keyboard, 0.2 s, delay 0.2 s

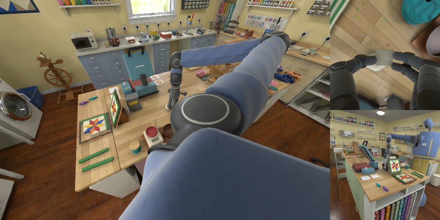R 72 627 625, 1 100 1, -41 1 -91, 36, tips 0 -31 159, 15 27 161, -15 27 161. Base. Head -63 47. Camera 720, 0 74 68, 100 0 0

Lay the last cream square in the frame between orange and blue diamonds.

> a53 f7 s14 q3 x15
